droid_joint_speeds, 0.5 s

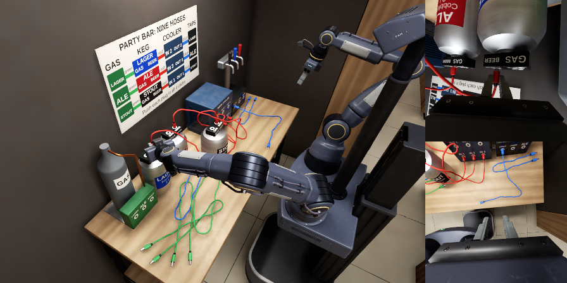R joints -6 -27 -4 107 -22 84 -1, 277 -329 1162, 26 0 -97, -1 -100 0, 31. L joints 33 38 26 81 46 19 84, 698 279 1031, 81 -41 -42, 45 89 0, 14. Torso joints 499. Base. Camera 106 814 1759, 36 -64 -68, -86 -50 1

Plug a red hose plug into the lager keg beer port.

[0.00, 0.00, 0.00, 0.00, 0.00, 0.00, 0.00, 0.72, 0.04, 0.06, 0.05, 0.00, 0.02, -0.04, -0.08, 1.00, 0.000, 0.000, 0.000, 0.000]
